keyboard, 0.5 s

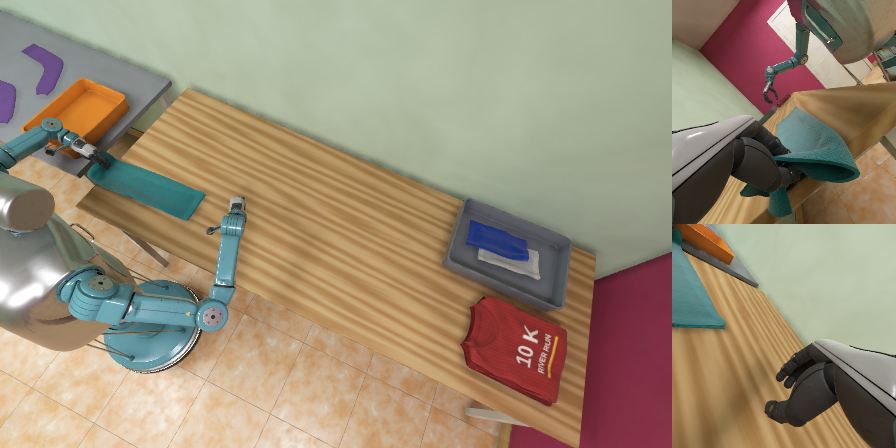R -277 1173 604, -1 98 18, -6 -18 98, 31, tips 15 24 124, 21 70 126, 4 70 125. L -895 1267 859, 42 89 -17, -82 45 34, 1, tips 15 -35 125, 22 -51 126, 5 -51 125. Base. Camera 1296, 7 90 44, 100 -8 0

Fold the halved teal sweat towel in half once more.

L> d1 r6 s1 j1 x1
